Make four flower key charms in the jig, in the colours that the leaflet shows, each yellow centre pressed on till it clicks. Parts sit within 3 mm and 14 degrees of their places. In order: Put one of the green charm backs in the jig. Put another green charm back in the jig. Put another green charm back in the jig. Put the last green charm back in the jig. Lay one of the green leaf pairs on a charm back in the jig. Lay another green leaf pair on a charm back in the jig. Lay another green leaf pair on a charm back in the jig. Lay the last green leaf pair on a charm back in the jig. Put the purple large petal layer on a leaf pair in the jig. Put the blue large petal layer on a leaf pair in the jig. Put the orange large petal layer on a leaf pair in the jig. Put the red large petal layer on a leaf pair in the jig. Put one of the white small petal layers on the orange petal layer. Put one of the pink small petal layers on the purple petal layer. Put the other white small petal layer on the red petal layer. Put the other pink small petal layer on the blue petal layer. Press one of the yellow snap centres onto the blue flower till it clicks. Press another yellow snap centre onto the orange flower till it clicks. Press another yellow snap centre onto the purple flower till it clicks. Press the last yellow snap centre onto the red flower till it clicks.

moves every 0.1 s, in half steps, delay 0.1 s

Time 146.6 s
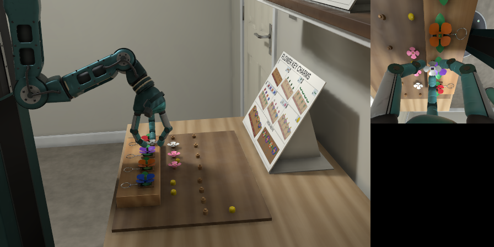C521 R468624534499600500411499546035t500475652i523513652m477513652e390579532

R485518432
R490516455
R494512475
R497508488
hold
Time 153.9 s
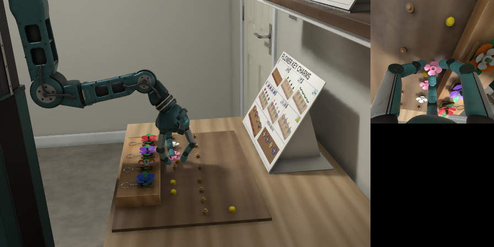C521 R484635536500600500402500521033t500475652i522513652m479512652e401580534

R455452518
R434462525
R427474529
R434490525
R451504519
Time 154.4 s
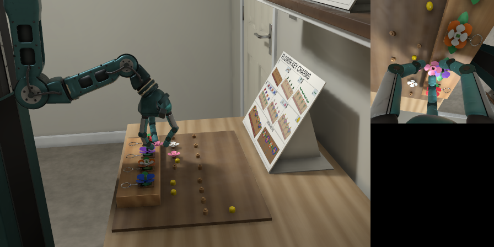C521 R470626541500600500402500521033t500475652i522513652m479512652e390579532

R470510513
R485508507
hold
R498502500
hold
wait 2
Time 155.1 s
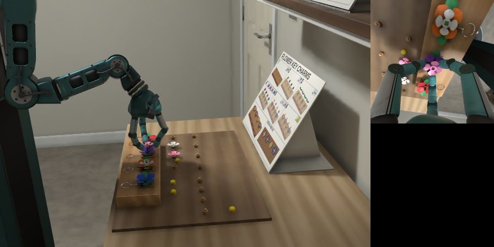C521 R464628543500600500402500521033t500475652i522513652m479512652e384578530

hold
R500500500500496502500
R500502500499492506500
R500504500499492506500
R500504500
R500506500
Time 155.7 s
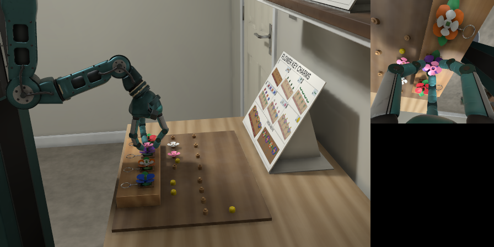C521 R464628543496600499401497517033t500475652i522513652m479512652e385579530

R500506500
R500506500
R500506500
hold
hold
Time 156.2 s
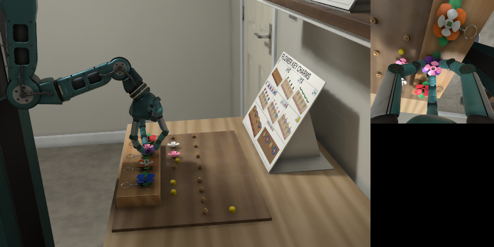C521 R464630543497600499401497517033t500475652i522513652m479512652e385579530

hold
Rt500501500i499499500m501499500
Rt500501500i499500500m501500500
Rt500499500i501501500m499501500
Rt500498500i502501500m498501500
Rt500497500i502501500m498501500
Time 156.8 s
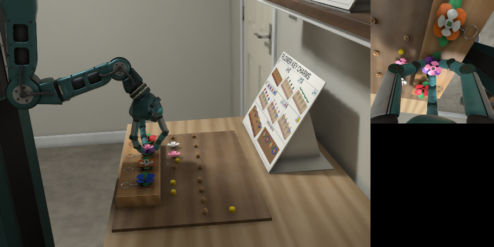C521 R464630543497600499401497517034t500474653i522513652m478512653e385579530

Ri502501500m498501500
hold
hold
R500498500m499501500
R500496500
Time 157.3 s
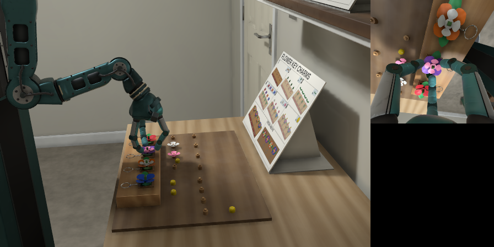C521 R464630543497600499401497517040t500472653i524514652m476514652e385579530

R500488502
R501480504
R510474516500496500500
R524476536500492500500
R539488557502488498500
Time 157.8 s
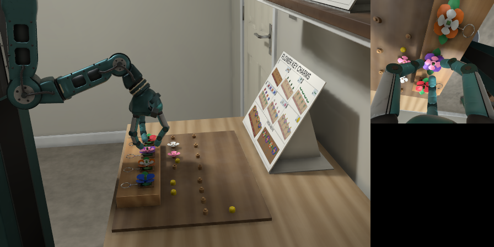C521 R465626545497600499401497516040t500472653i525514652m475514652e386579530

R550504577502484498500
R557522588502482498500
R555536588502482498500
R545542574502484498500
R535540556502488498500
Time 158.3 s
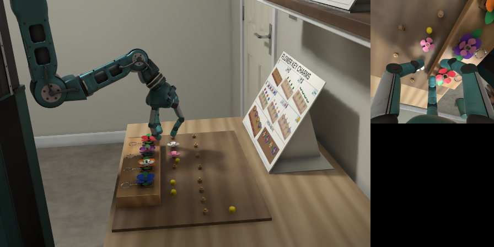C521 R477629564498600499400498502040t500472653i525514652m475514652e402580535

R524532536502492498500
R512520518
R504510507
hold
hold
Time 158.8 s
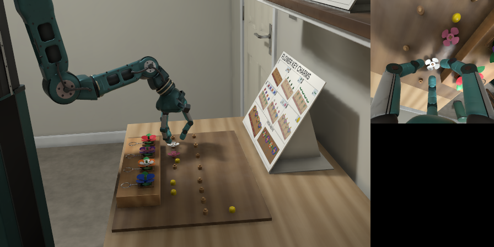C521 R482636573499600500400499496040t500472653i525514652m475514652e408579539

hold
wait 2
R500508500t500498500i502501500m498501500
R500514500
R500520500
R500522500
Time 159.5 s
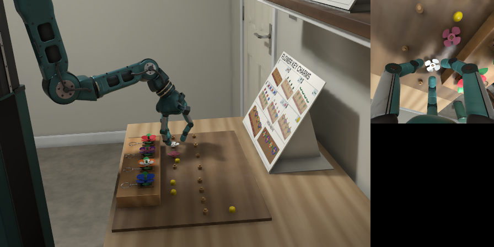C521 R482638573500600500400500496044t500470653i526515652m474515653e408579539

R500522498
R500514500
R500506500
R500502500
hold
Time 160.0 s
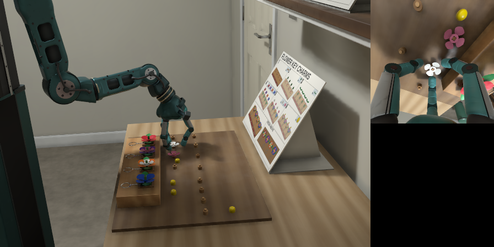C521 R482641572500600500400500496044t500470653i526515652m474515653e408579539

hold
Rt500503500i498499500m503499500
Rt500505500i496498500m504497500
Rt500505500
Rt500505500i496498500m505497500
Rt500501500i498499500m501499500
Rt500502499i498499499m503498499
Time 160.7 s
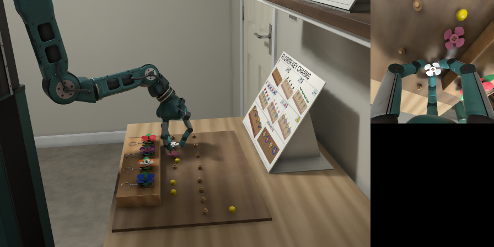C521 R482641572500600500400500496035t500475653i523513653m477513653e408579539

hold
hold
hold
R500496500
R500492500
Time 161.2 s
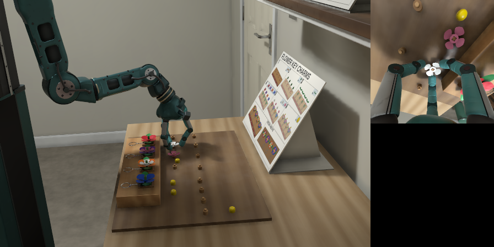C521 R482641572500600500400500496035t500475652i523513652m477513653e408579539

R500484500
R500474500
R498462500500498500500
R493454497
R477452491
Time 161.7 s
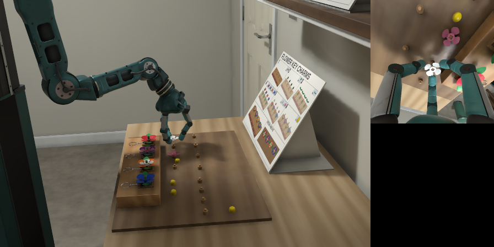C521 R482634572500600500400500495035t500475652i523513652m478513653e407579538

R458456485
R440466479
R430480473
R435496476
R449506481
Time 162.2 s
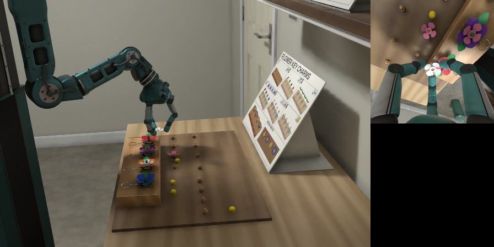C521 R468626567500600500400500495035t500475652i523513652m478513653e395580531

R469508489
R487506495
R496504499
hold
hold
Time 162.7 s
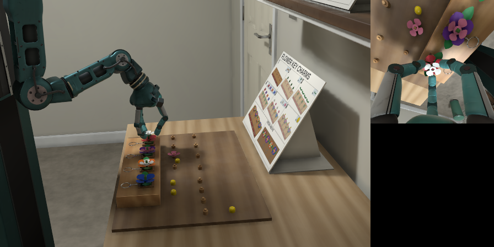C521 R463628565500600500400500495035t500475652i523513652m478513653e391579528

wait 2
R502500500500496502500
R502500502501494504500
R502502502501494504500
R500504500
R500506500
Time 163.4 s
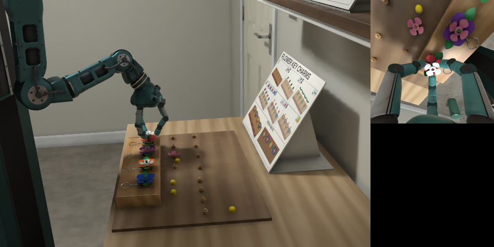C521 R463628565498600500400498492035t500475652i523513652m478513653e392579529

R500508500
R500506500
R500506500
hold
hold
